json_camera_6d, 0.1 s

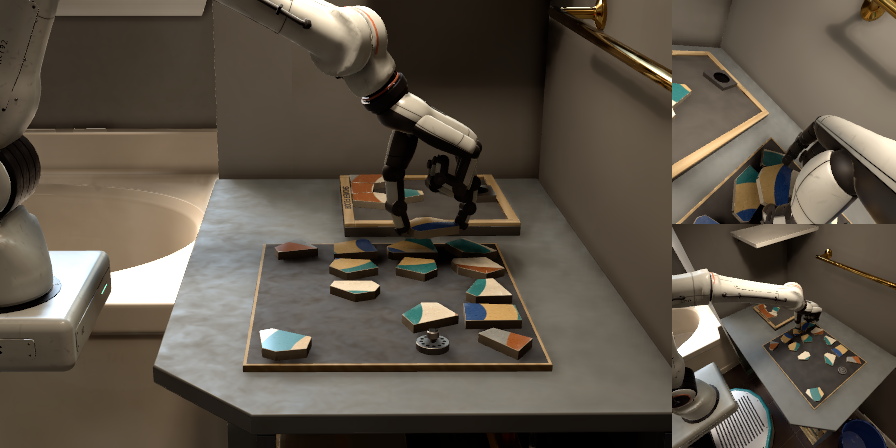R 137 -8 1488, 0 95 30, 97 -7 24, 43, tips 21 23 177, 22 111 178, 9 63 89, -15 61 79, -31 60 72. Base. Camera 535, 0 -95 -32
{"arm": {"position": [0.137, -0.008, 1.488], "rotation": [-0.253, -0.294, 0.921, 0.967, -0.072, 0.243], "gripper": 0.043, "thumb": [0.021, 0.023, 0.177], "index": [0.022, 0.111, 0.178], "middle": [0.009, 0.063, 0.089], "ring": [-0.015, 0.061, 0.079], "little": [-0.031, 0.060, 0.072]}, "base": [0.000, 0.000, 0.000]}

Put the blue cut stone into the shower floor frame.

{"arm": {"position": [0.147, -0.027, 1.545], "rotation": [-0.533, -0.273, 0.801, 0.846, -0.164, 0.507], "gripper": 0.028, "thumb": [0.022, 0.038, 0.175], "index": [0.022, 0.095, 0.176], "middle": [0.009, 0.063, 0.089], "ring": [-0.015, 0.061, 0.079], "little": [-0.030, 0.059, 0.072]}, "base": [0.000, 0.000, 0.000]}
